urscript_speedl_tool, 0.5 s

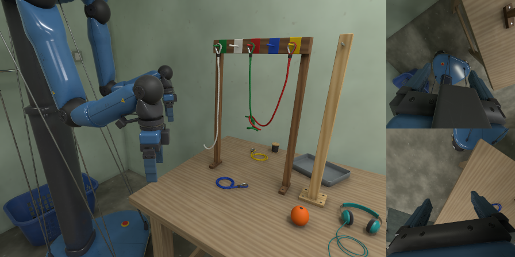R -113 324 556, 0 100 0, 2 0 100, 94. L -130 343 1111, 4 100 0, 23 -1 -97, 94. Base. Camera 547, 0 35 94, 100 1 0

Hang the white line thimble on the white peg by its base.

speedl(in_tool([0.000, 0.000, 0.000, 0.00, 0.00, 0.00]), a=5) # right
rq_move(0) # right
speedl(in_tool([0.000, 0.000, 0.000, 0.00, 0.00, 0.00]), a=5) # left
rq_move(0) # left
set_base([0.189, 0.230, -0.538])
